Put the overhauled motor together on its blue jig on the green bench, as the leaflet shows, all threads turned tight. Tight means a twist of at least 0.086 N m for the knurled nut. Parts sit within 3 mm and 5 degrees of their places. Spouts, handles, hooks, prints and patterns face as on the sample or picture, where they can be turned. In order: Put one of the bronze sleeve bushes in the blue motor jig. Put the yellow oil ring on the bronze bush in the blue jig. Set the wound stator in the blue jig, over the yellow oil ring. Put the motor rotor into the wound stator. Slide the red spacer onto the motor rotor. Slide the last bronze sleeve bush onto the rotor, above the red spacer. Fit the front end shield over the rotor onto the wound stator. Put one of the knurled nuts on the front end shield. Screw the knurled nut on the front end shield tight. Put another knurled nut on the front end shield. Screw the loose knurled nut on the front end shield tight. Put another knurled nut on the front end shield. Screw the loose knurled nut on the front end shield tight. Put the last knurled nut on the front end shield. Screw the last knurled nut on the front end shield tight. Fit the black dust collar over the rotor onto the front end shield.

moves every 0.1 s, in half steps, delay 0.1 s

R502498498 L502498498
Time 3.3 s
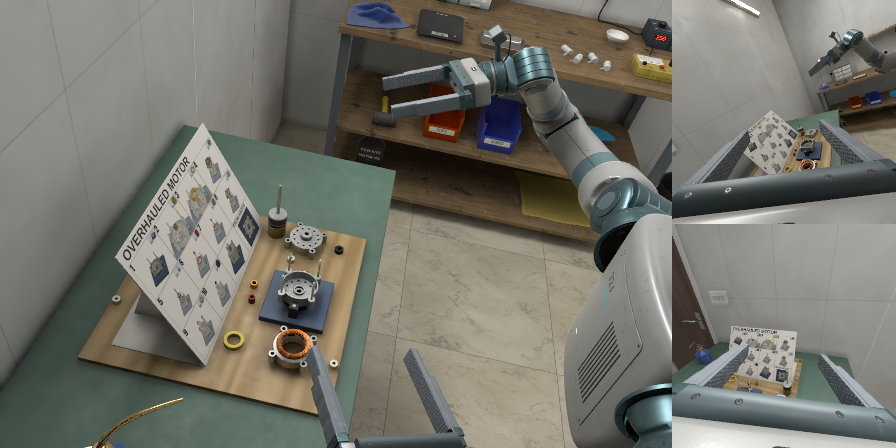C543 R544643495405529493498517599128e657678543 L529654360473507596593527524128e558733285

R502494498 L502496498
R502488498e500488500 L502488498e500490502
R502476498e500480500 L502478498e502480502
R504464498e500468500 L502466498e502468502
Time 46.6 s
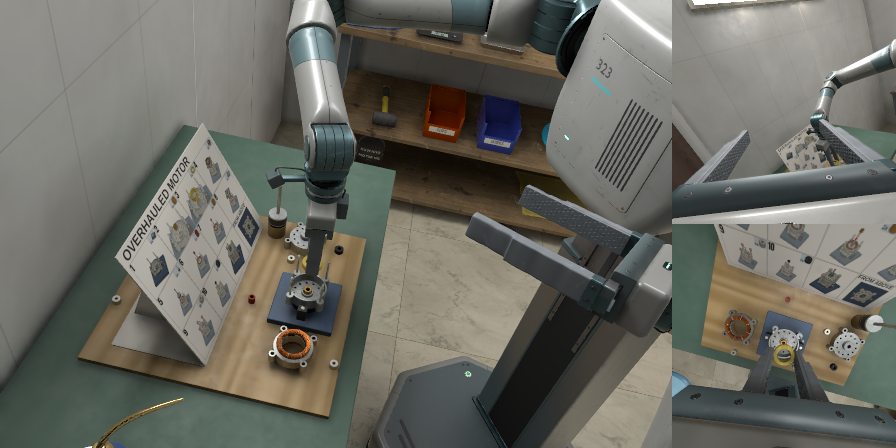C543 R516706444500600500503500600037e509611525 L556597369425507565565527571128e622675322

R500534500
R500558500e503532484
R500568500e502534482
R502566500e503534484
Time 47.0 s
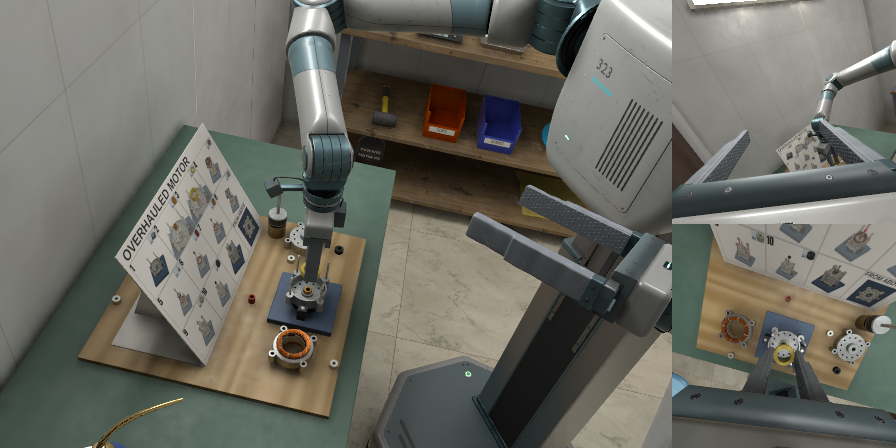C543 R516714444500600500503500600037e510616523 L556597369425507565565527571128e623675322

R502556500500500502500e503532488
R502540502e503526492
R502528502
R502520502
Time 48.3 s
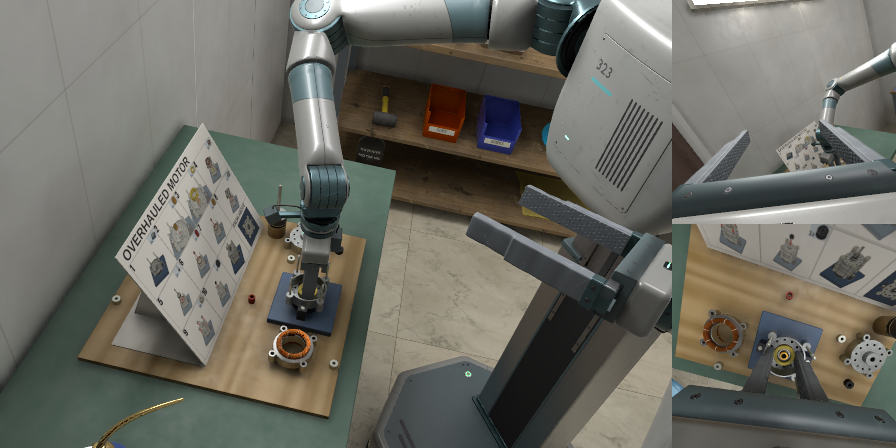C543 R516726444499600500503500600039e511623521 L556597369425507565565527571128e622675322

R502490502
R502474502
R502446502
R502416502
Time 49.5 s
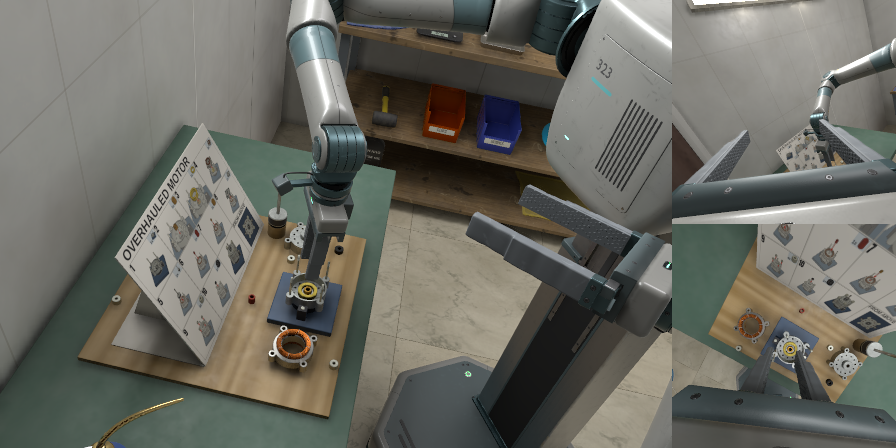C543 R514704435489599496466500594040e507609516 L556597368425507565565527572128e622675321

R485548399475380530500e500522478
R489550405472384525500e503528488
R491546421474404518500e503528494
R495540444479434512500e503526494
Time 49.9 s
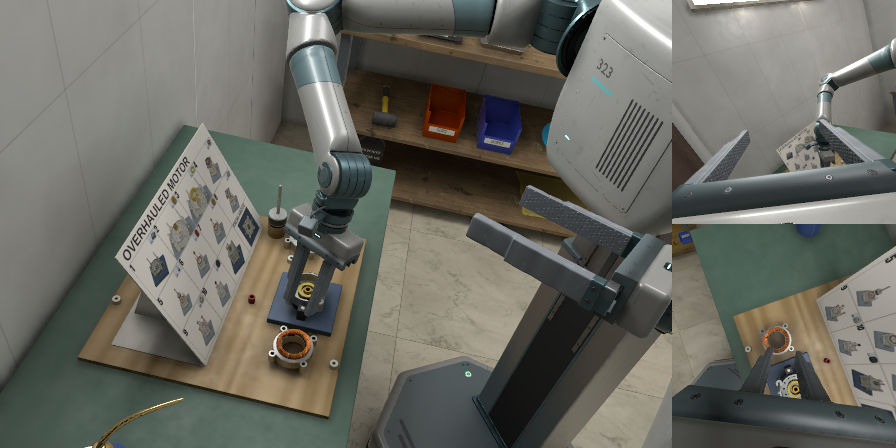C543 R511713418484595472414500550040e507612512 L556597368425507565565527571128e623675322

R497530470486462505500e502516498
R501516488e502512498
Re500502502
R502500502498500500500
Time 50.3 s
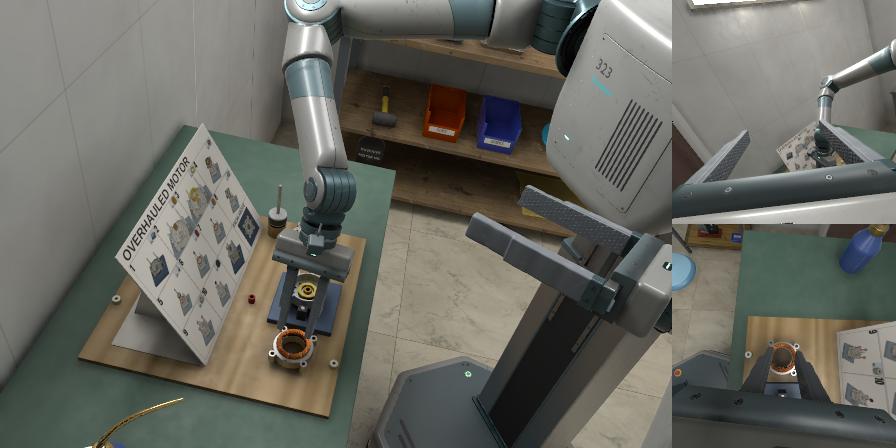C543 R510718413488592462404500529040e508614512 L556597368425507565565527571128e622675322

hold
hold
R502506500500500500540
R502514500500500500540
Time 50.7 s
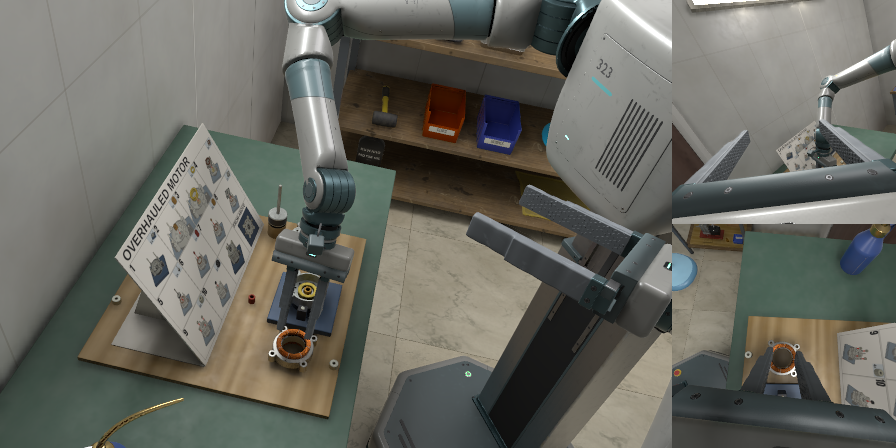C543 R510718413488592462404500529043e508615512 L556597368425507565565527571128e622675322

R502526500500500500537
R502536502
R500542502
R500544502e505530489
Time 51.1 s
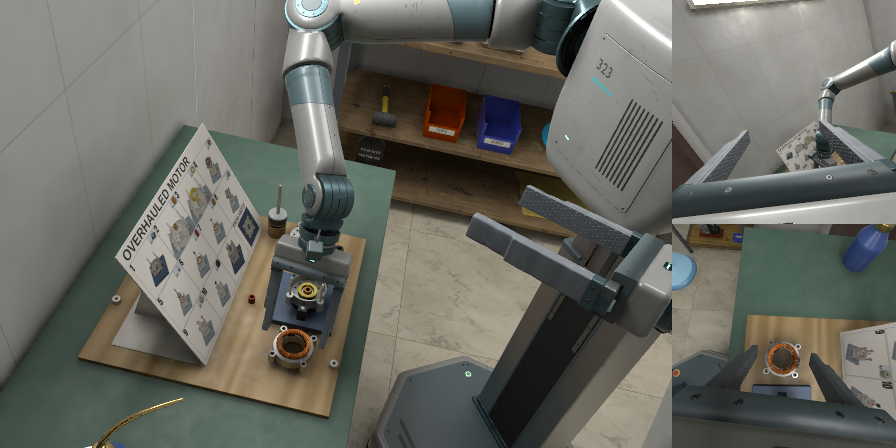C543 R510723412488592462404500529095e508619511 L556597368425507565565527571128e622675322

R502544502500502500500e505528489
R502540502
R502534502
R502526502
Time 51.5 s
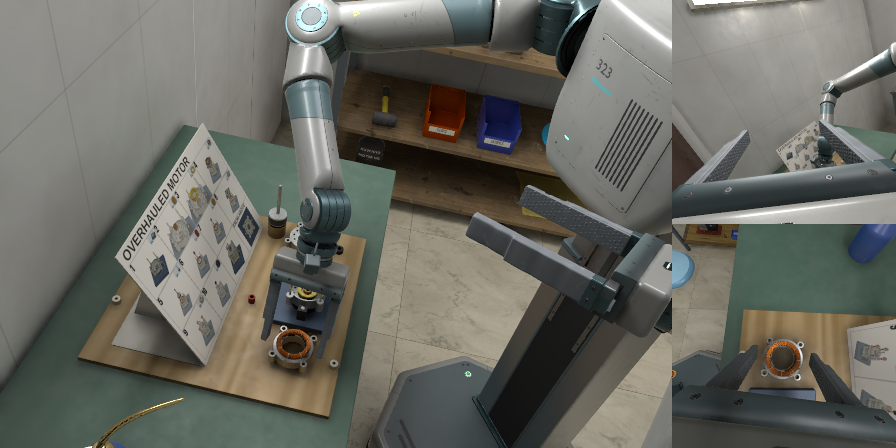C543 R510730413488592462405500530095e509624510 L556597368425507565565527571128e622675322

R502514502
hold
hold
hold
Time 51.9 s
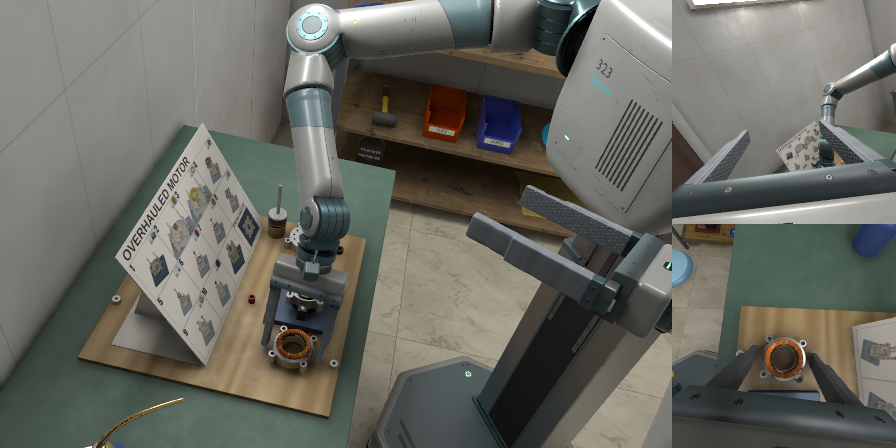C543 R510733413488592462405500530095e510625510 L556597368425507565565527571128e622675322

R500498502500500500460
R500498502500500500460
R500498502498500500460
R502498502498500500490
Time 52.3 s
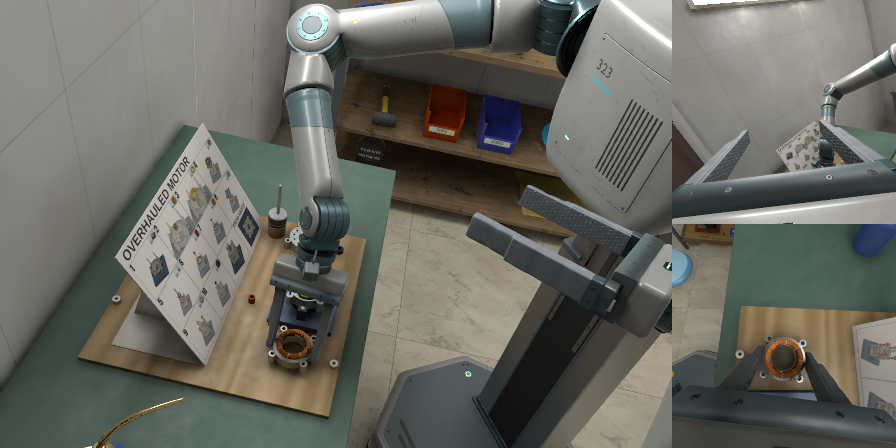C543 R510733413488592462405500530075e510625510 L556597368425507565565527571128e622675322

R502496502500500502490
R502482502500500502490
R502462502
R500430502e489450509
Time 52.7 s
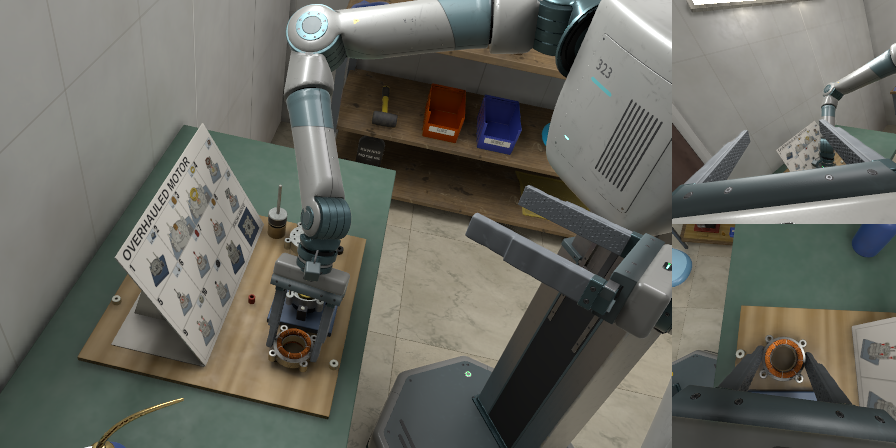C543 R510731413487592462405499530075e510625511 L556597368425507565565527572128e622675322

R503404506e485428515
R505382516500498500500e486412523
R509376529500496500500e492412541
R513382553500494500500e500414562
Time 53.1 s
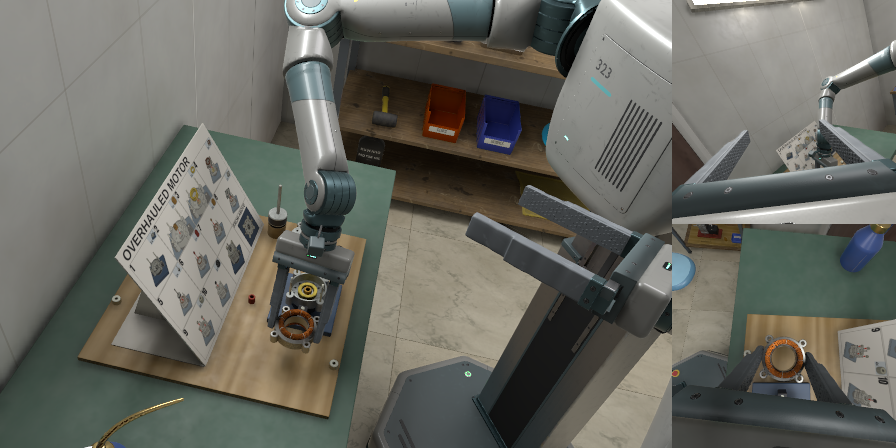C543 R511714415488592462404499529075e508612515 L556597368425507565565527571128e622675322

R517400577500492500500e508424582 Le496500504
R521432600500490498500e519440601
R525462614500488498500e528460612
R522488610500488498500e532476608
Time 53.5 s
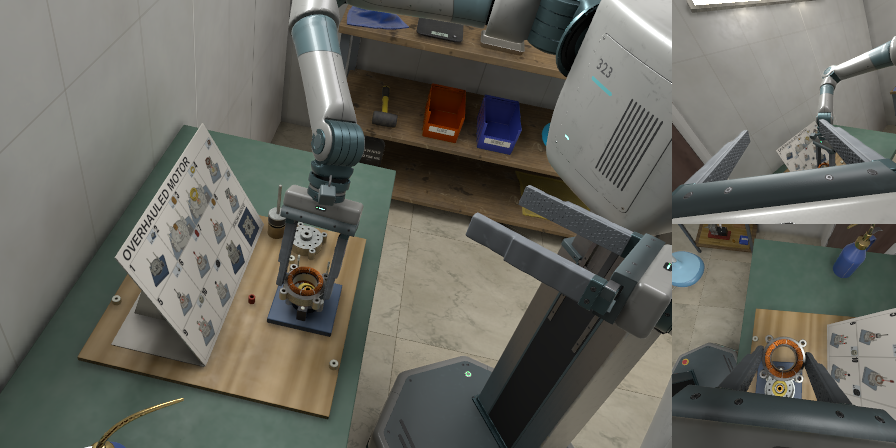C543 R513701429490592461403500524075e510601531 L556597368425507566565527571128e622675322

R521504596500490500500e530492588 Le494502499
R514516565e521500554
R509522535500496500500e510510525 Le496500504
R505518514
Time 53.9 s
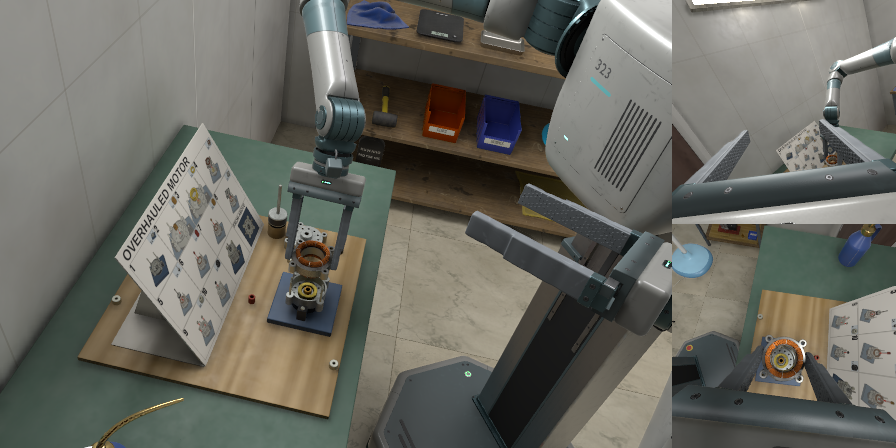C543 R516703442492592461402500519075e514601543 L556597369425507565565527571128e622675322

hold
hold
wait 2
R504498502
R504502500
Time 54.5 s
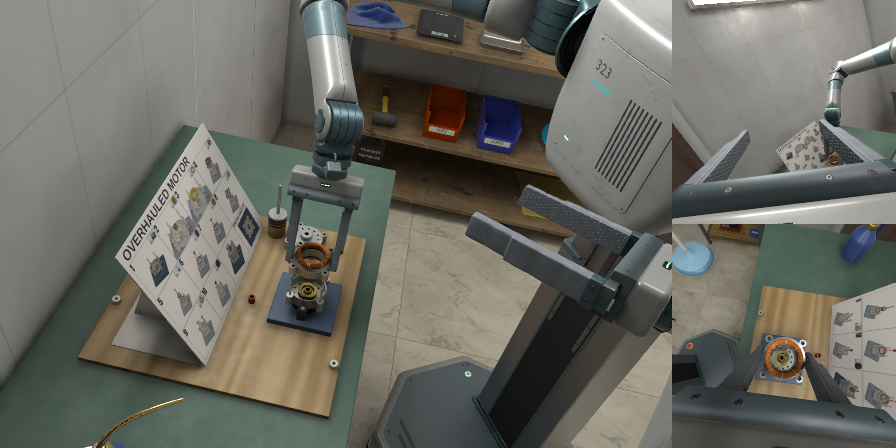C543 R516705443493592461402500519075e515601543 L556597369425507565565527571128e622675322

R502506500
R502508500
R502510502
R502510502
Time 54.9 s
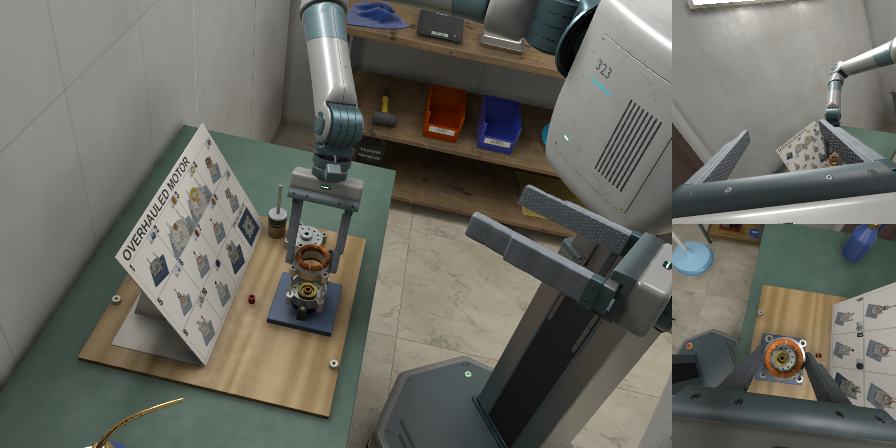C543 R516706443493592461402500519075e514603543 L556597369425507565565527571128e622675322

R502510502
R502508500
R504510500
R504508500
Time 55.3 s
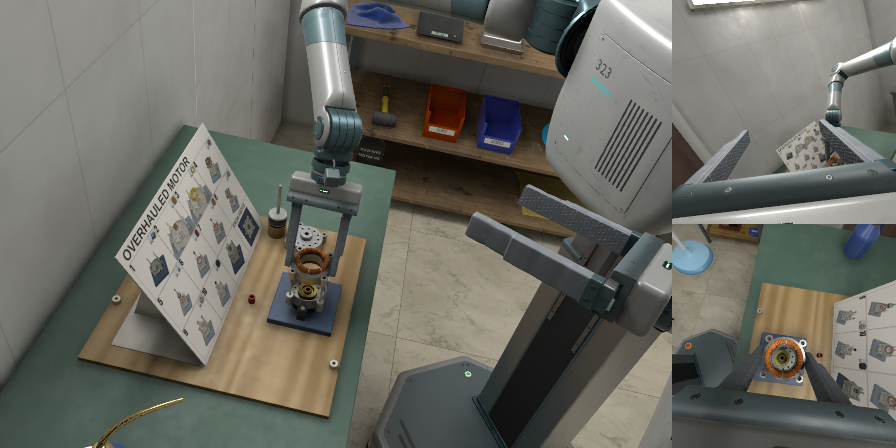C543 R516709443493592461402500519075e514605542 L556597369425507565565527571128e622675322

R504510502
R502508502
R502510502
R502510502
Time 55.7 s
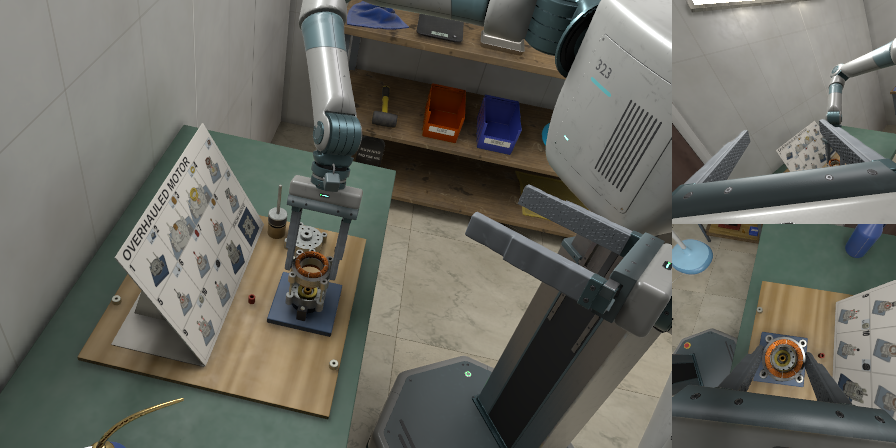C543 R516711443493592461402500519075e514607542 L556597369425507565565527571128e622675322

R502510502
R502508502
R502508500
R502508500e497502492
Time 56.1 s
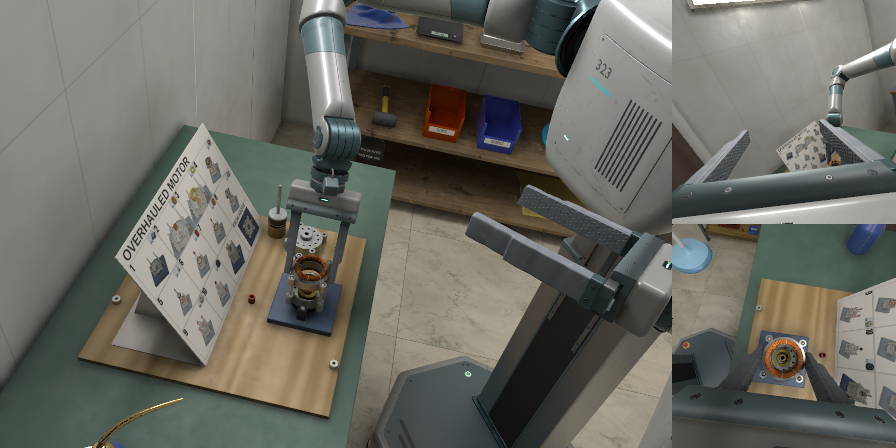C543 R516714443493592461402500519075e515608542 L556597369425507565565527571128e622675322

R504510500e497504488
R504510502
R502510502
R502508502
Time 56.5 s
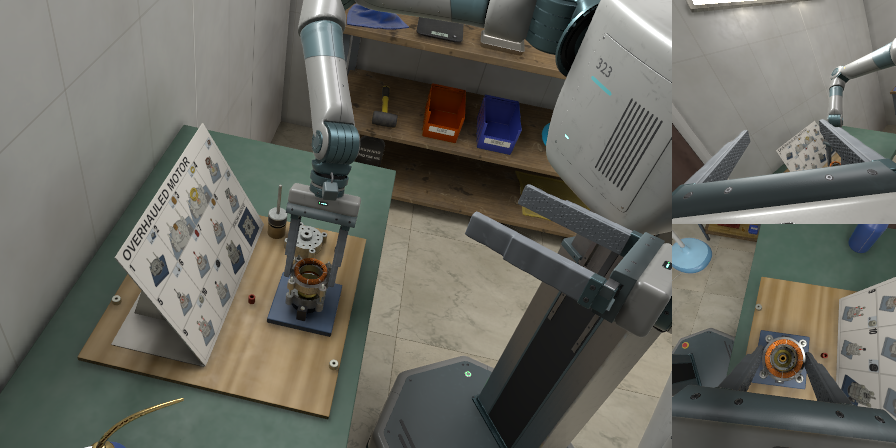C543 R516716442493592461402500519075e514610541 L556597369425507565565527571128e622675322

R502508502
R502510502
R502510502
R502510500
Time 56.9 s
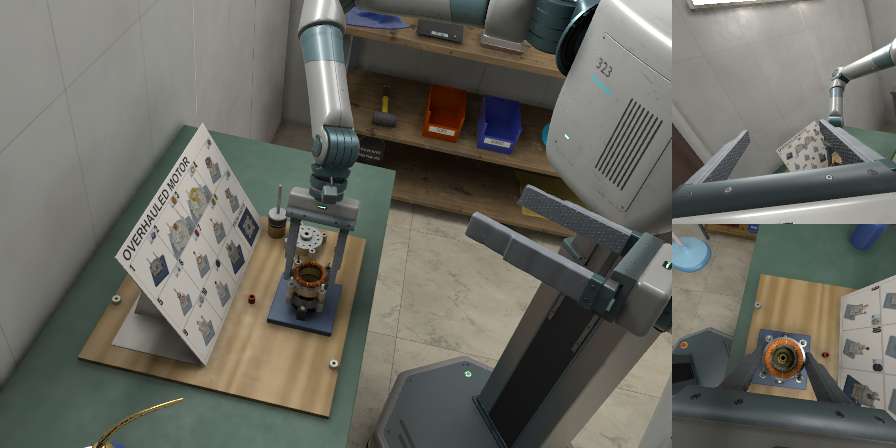C543 R516718443493592461402500519075e515611541 L556597369425507565565527571128e622675322

R502508500
R502508500
R502506502
hold
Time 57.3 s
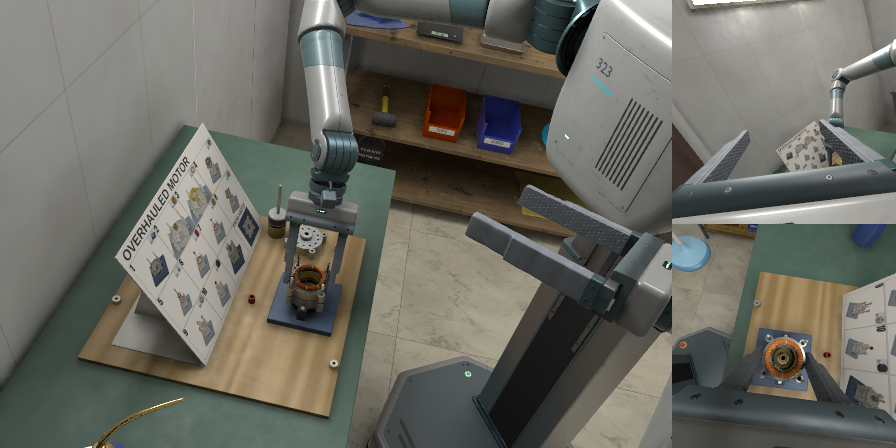C543 R516721443493592461402500519075e515613540 L556597369425507565565527571128e622675322

hold
R504502500500500502510
R502502500500500500508
R502498500
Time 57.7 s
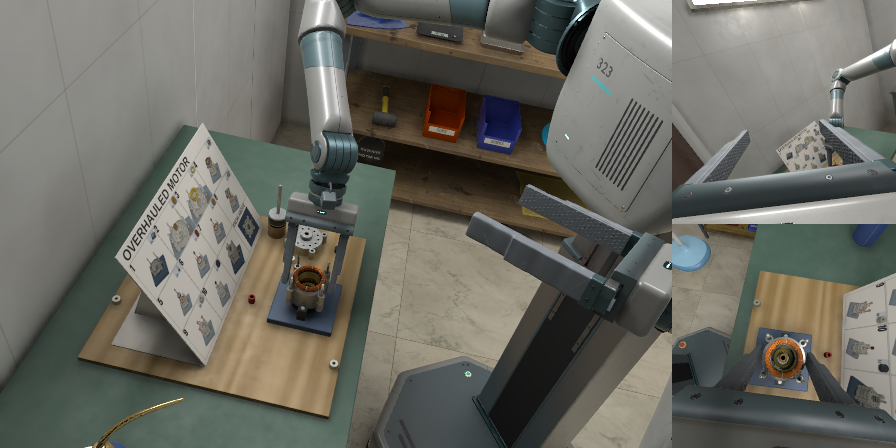C543 R516721442492592461402500519085e515613540 L556597369425507565565527571128e622675322

R502480502500500500500
R502460502e497468506
R501434506500504502500e499456512
R497420512500510500500e504450526
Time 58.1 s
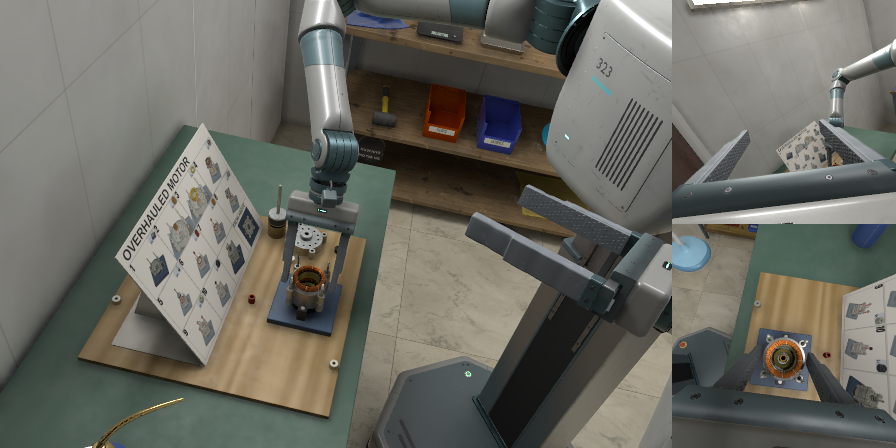C543 R516717443492592461402500519083e514610541 L556597369425507565565527571128e622675322

R493428529498520500500e516464545
R486446543496530500500e525482554
R481464556494540503500
R477474560494544503500
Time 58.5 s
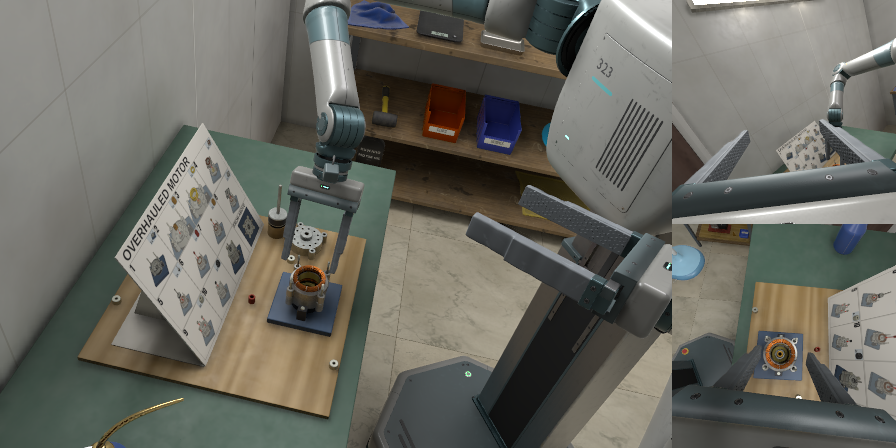C543 R514706447487591461405500531083e518605550 L556597369425507565565527571128e622675322

R478480562494546503500
R478482562496546502500
R478482564496548504500e535510549
R478484564496548504500
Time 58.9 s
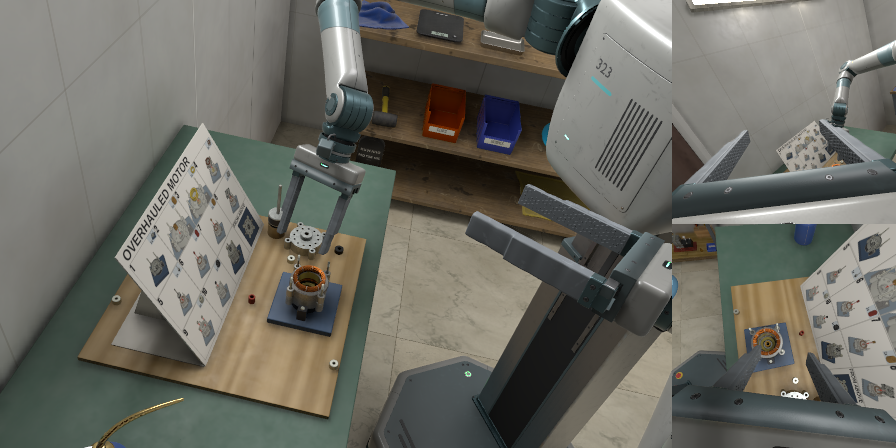C543 R510703458475590463417500555083e525608561 L556597369425507565565527571128e622675322

R478482564494546505500
R478482566496546504500
R478482566496546504500
R478482566496548504500e527502530
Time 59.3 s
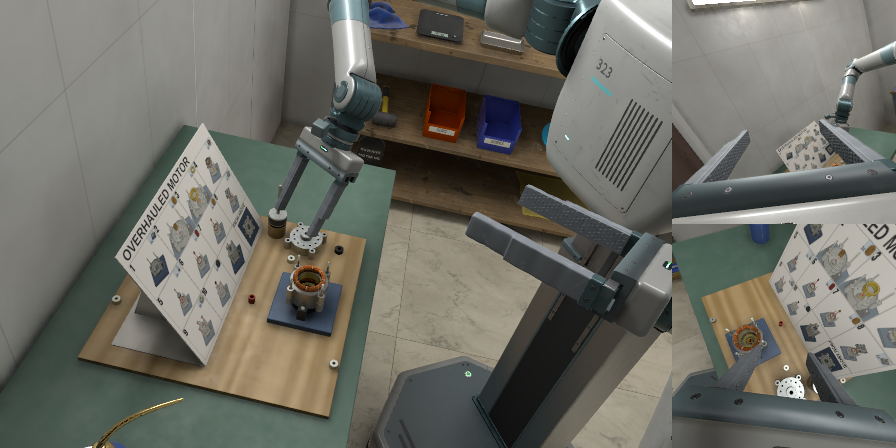C543 R506700469464588469435500576083e531609569 L556597369425507565565527571128e622675322

R480482566496548504500e524500526
R480482566499546506500e522500526
R480482568499546506500e520498520
R480484568499546506500
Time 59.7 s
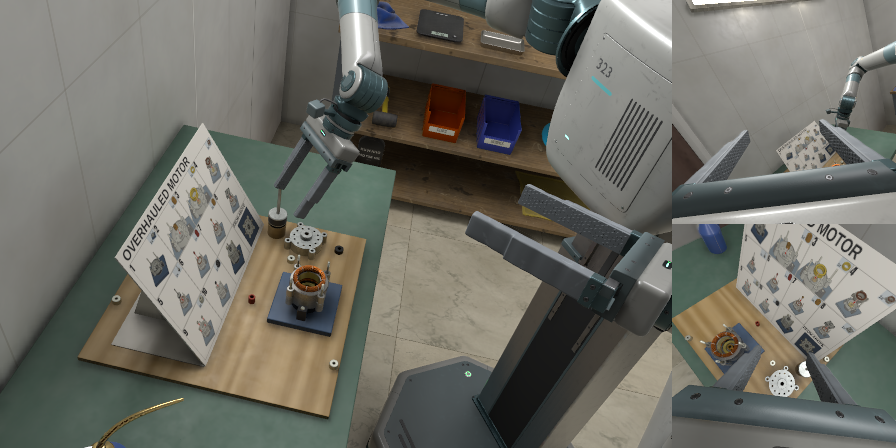C543 R502697481454587479459500591083e536609574 L556597369425507565565527571128e622675322

R480486564499546506500
R483490560501542506500
R488500547500532504500
R493508533500522502500
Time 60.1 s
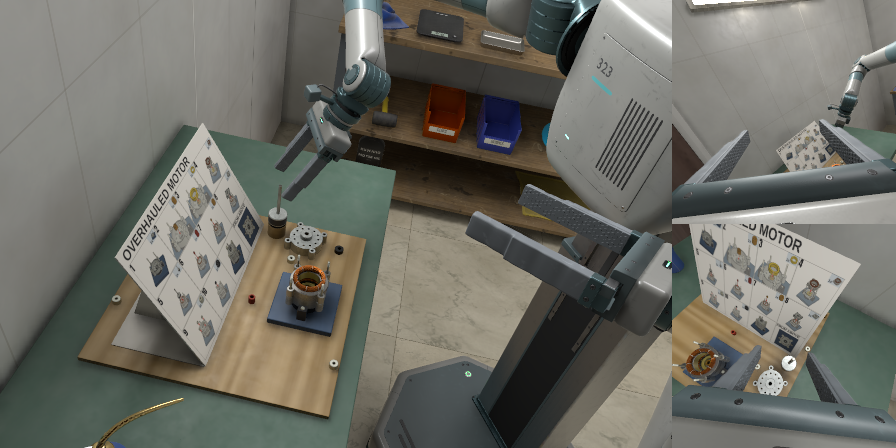C543 R498696491448585491484500599083e538609577 L556597369425507565565527571128e622675322

R496510518500512502500
hold
hold
hold
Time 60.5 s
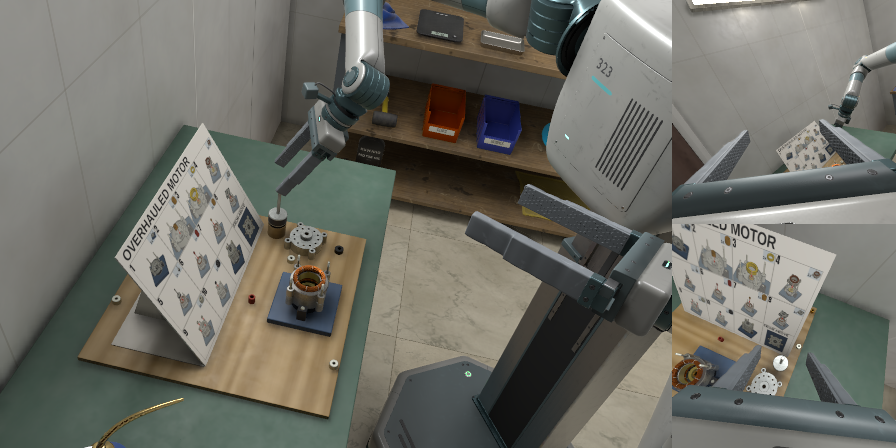C543 R497697494447584495491500600083e539610577 L556597369425507565565527571128e622675322

hold
hold
hold
R504498498
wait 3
R502506500500500500460
